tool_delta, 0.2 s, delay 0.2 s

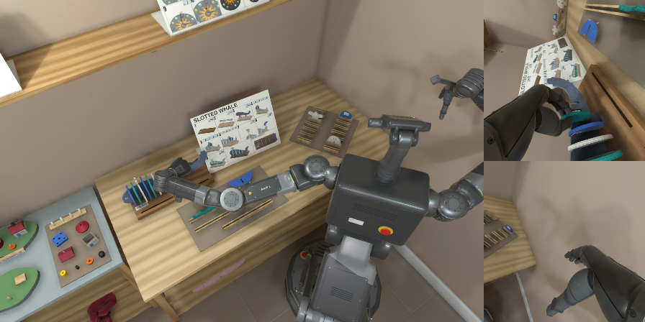R 724 901 944, 0 100 0, 37 0 93, 96, tips 15 -12 123, 21 106 124, 4 106 125, -13 107 122, -28 104 102. L -341 1230 917, -34 75 56, -81 7 -58, 6, tips 15 -35 125, 24 -55 126, 7 -57 125, -10 -43 56, -22 -42 51. Base. Camera 1360, -4 79 62, 100 4 0

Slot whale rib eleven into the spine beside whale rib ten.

R500500500t500500500 L484471464499508498514t500505500i500491500m500493500r500502508l500501504 B500500500
